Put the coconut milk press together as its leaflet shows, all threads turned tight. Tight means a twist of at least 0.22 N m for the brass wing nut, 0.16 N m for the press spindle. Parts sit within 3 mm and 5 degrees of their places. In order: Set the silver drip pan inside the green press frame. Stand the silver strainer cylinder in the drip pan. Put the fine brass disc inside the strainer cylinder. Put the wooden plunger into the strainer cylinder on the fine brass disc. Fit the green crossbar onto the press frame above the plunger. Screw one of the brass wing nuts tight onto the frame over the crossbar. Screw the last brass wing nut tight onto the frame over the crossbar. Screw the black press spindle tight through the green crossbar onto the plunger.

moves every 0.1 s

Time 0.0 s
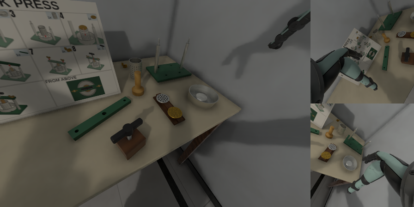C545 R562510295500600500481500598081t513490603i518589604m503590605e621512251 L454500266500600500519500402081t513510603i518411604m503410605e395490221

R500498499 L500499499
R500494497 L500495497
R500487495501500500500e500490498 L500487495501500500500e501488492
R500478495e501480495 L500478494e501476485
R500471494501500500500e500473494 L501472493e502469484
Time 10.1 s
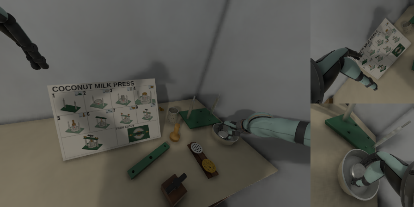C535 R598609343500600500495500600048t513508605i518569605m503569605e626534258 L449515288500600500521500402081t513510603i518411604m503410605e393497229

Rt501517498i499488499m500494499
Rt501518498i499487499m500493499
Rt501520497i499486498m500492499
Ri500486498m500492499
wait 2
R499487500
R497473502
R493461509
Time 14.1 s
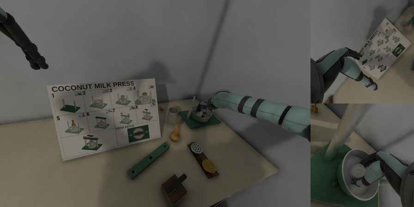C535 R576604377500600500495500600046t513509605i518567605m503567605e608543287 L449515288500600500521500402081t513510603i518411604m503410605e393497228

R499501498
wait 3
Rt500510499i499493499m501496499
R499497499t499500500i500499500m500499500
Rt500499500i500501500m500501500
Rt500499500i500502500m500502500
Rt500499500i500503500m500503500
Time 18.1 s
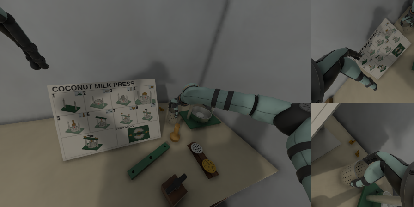C535 R530595368500600500469500595055t513504605i518572605m503571606e594540297 L449515288500600500521500402081t513510603i518411604m503410605e393497228

Rt501518499i500495500m501498499
Rt502531496i500491500m501497499
Rt502530495i499486499m500492498
Ri499483498m500489498
Ri499482498m500488498
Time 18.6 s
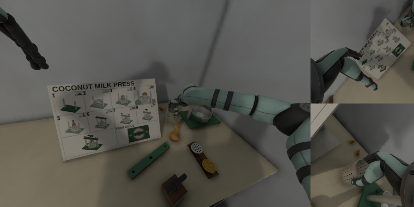C535 R530596367500600500469500595052t513508605i518573606m503573605e594541297 L449515288500600500521500402081t513510603i518411604m503410605e393497228

R500496499
R501485499
R502470499
R506456499
R510447500e501478494
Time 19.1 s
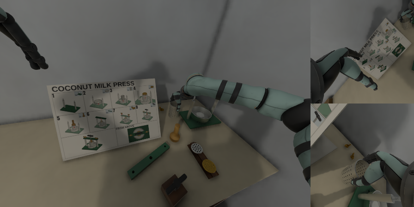C535 R532582368500600500469500595052t513508605i518573605m503572605e595536296 L449515287500600500521500402081t513510603i518411604m503410605e393497228

R513445501
R515445502
R516446502
R518447502
R523450503
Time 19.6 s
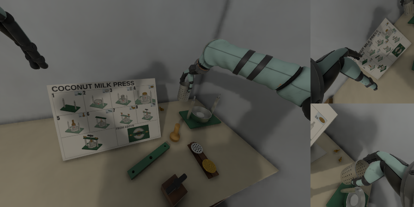C535 R541553369500600500469500595052t513508605i518573605m503572605e596526292 L449515287500600500521500402081t513510603i518411604m503410605e393497228

R530456504
R540471506
R548487508
R549506508
R544521507t500527494m501489498e514510494
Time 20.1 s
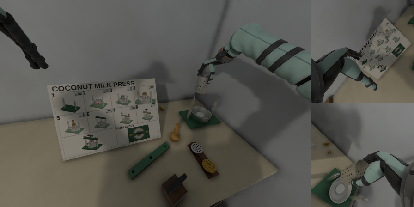C535 R564546374500600500469500595052t513508605i518573605m503572605e600525288 L449515288500600500521500402081t513510603i518411604m503410605e393497228

R533535505
R523545503
R517550502
R514549502
R508541500
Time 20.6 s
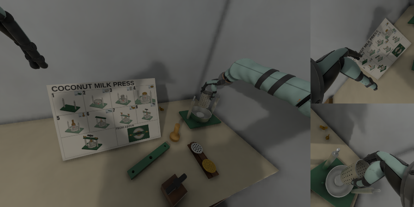C535 R576572376500600500469500595052t512508604i518573605m503573605e608534285 L449515287500600500521500402081t513510603i518411604m503410605e393497228

R504530499
R501516498
R499504498
Rt503528495
R499498499
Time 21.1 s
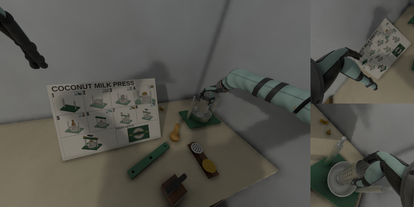C535 R576579376500600500469500595052t512508604i518573605m503572605e609537285 L449515287500600500521500402081t513510603i518411604m503410605e393497228

hold
hold
hold
R499503498
R499510498
R499513498
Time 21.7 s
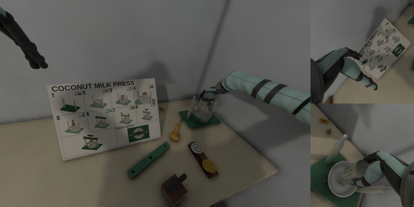C535 R576582376500600500470500595052t513508604i518573605m503572605e610538285 L449515287500600500521500402081t513510603i518411604m503410605e393497228

R498513498
R499511498
R499509498
R499508498
R499507499
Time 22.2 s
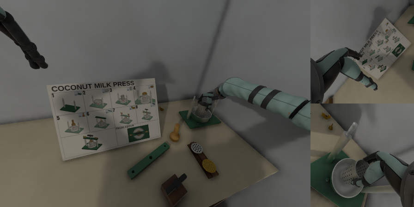C535 R576589376500600500469500595052t513508604i518573605m503572605e610540285 L449515287500600500521500402081t513510603i518411604m503410605e393497228

R499504499
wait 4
Rt501521497i499487499m501492499
R500497499t500507500i500496500m500497500
Rt500499500i500501500m500501500
Rt500499500i500501500m500501500
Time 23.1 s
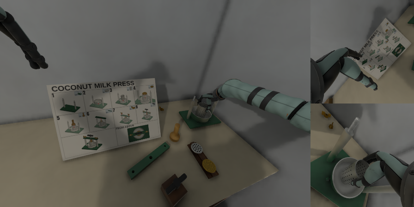C535 R576590376500600500469500595054t512506604i518573605m503573605e610541285 L449515288500600500521500402081t513510603i518411604m503410605e393497228

Rt500499500i500502500m500502500
R499495498t500499500i500502500m500503500
R499484498t500494500i500506500m500506500e497493501
R499472496500499500500t500489500i500509500m500510500
R497462487500494500500t500492500m500507500
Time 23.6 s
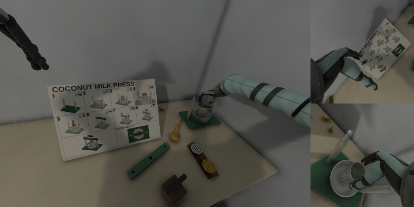C535 R576583375500600500468500595073t512497605i518582606m503582605e610538285 L449516288500600500521500402081t513510603i518411604m503410605e393497228

R494460476500489500500i499502500m500503500
R492464468500486500500
R491472463500483500500t500501500
R491487461500482500500
R491501461499482500500
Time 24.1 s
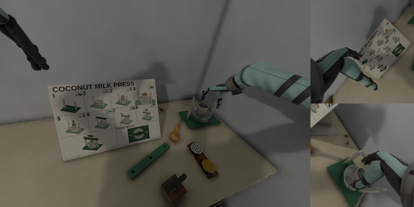C535 R572570358500600502442499582074t512496605i517582606m503583605e617533274 L449516288500600500521500402081t513510603i518411604m503410605e393497228

R491509461499481500500m501500500
R491513461499481500500
R491515460499482500500
R491516460499482500500
R491515460499482500500
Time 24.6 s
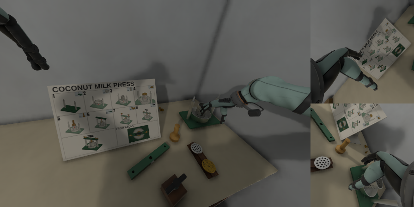C535 R567578337501600502418500557074t512496605i517582606m504583605e624532262 L449516288500600500521500402081t513510603i518411604m503410605e393497229

R491515461498482501500
R491516461498481501500
R490516461499481500500
R491516460499482500500
R491515460499482500500
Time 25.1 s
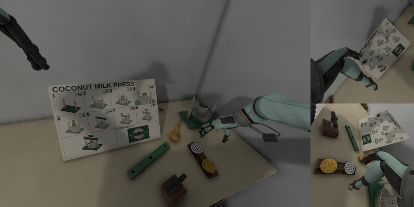C535 R563586318500600501405500530074t512496605i517582606m504583605e627530253 L449516288500600500521500402081t513510603i518411604m503410605e393497229

R491516460499482500500
R491518462499482500500
R493520471499486500500
R496521482499492500500
R498514491499496500500
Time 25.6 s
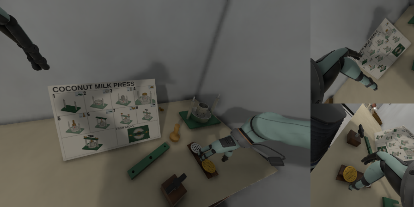C535 R560598301500600500400500503074t512496605i517582606m504583605e627529251 L449516288500600500521500402081t513510603i518411604m503410605e393497229

R499505496
hold
hold
hold
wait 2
R500506498501500501500
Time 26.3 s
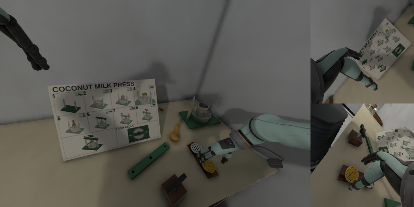C535 R560599301500600500400500502074t512496605i517582606m504583605e627529251 L449516288500600500521500402081t513510603i518411604m503410605e393497229

R500513498501500502500
R500515498
R500514499
R499511499
R499508499
